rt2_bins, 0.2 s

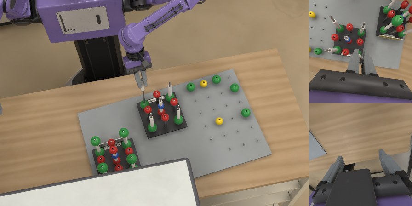R 528 -364 1089, 0 0 -100, 0 -100 0, 94. L 455 205 1024, 42 7 -91, 17 -99 0, 13. Base. Camera 1349 203 2542, -47 2 -88, 12 99 -4

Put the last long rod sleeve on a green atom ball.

0 128 128 128 128 128 128 0 128 128 112 128 128 128 236 128 128 128
